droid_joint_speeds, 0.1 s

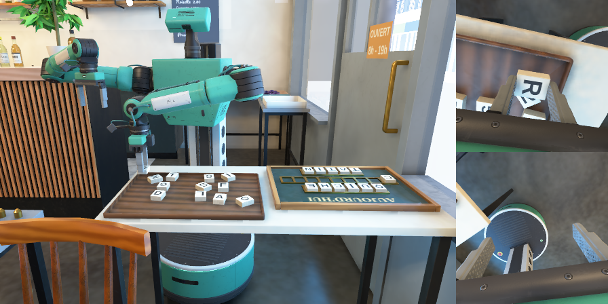R joints 109 70 -84 133 -69 103 -104, 387 -301 254, 0 0 -100, -18 -98 0, 110. L joints 95 15 -103 100 92 -78 9, 519 -26 61, 0 0 -100, -97 -25 0, 43. Torso joints 562. Base. Camera 1423 530 429, -92 -25 -30, -26 97 -1

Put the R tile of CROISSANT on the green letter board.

[-0.06, 0.04, -0.04, 0.04, -0.08, -0.06, -0.02, 0.00, 0.05, 0.52, -0.07, 0.48, -0.07, 0.01, 0.80, 0.69, 0.036, 0.000, 0.000, 0.00]
